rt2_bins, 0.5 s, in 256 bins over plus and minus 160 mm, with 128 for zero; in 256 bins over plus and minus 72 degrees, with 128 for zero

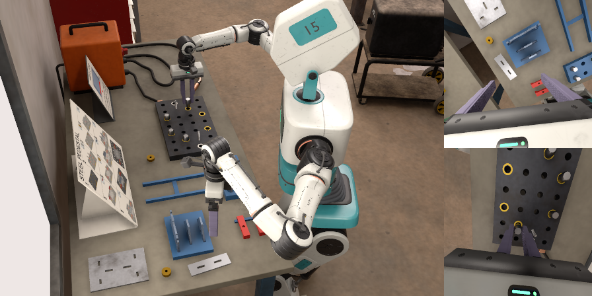R 518 -355 72, 0 0 -100, 95 33 0, 23. L 337 355 178, 0 0 -100, 0 -100 0, 128. Base. Camera 258 1327 1308, 5 -75 -66, -100 -8 2

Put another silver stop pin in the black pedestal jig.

0 128 128 121 128 128 128 235 128 128 128 128 128 128 0 128 128 128
